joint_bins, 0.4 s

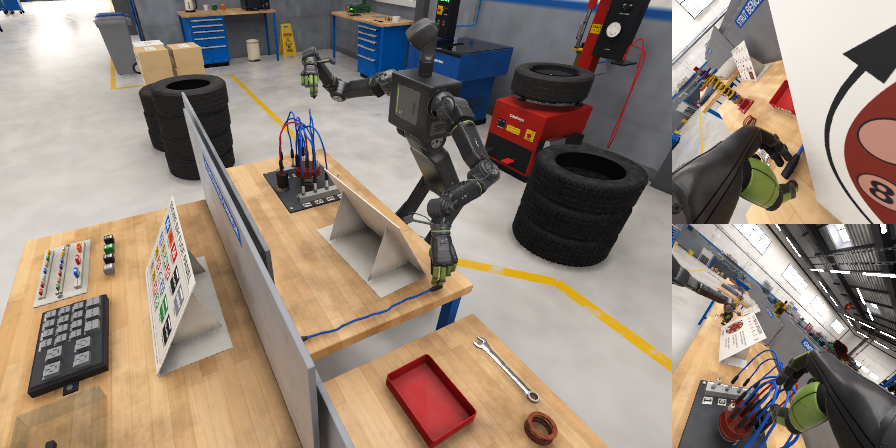R joints 50 59 -9 105 112 -80 -25, 440 -245 1206, 20 41 -89, 39 80 46, 26, tips 15 26 124, 24 67 125, 6 68 125, -10 41 66, -21 39 59. L joints 16 60 -5 70 28 -67 53, 441 681 871, -1 3 -100, -45 -89 -3, 26, tips 15 -26 124, 23 -68 125, 6 -68 125, -10 -40 66, -22 -39 59. Torso joints 456. Base. Camera 1115 1296 1708, -37 -72 -59, -89 46 0

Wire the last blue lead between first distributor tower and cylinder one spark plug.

128 128 128 128 128 128 128 69 128 128 128 128 128 128 128 128 128 128 128 128 128 128 128 149 122 122 95 135 142 105 85 128 129 128 128 126 128 128 127 128 128 128 128 128 128 128 128 128 128 128
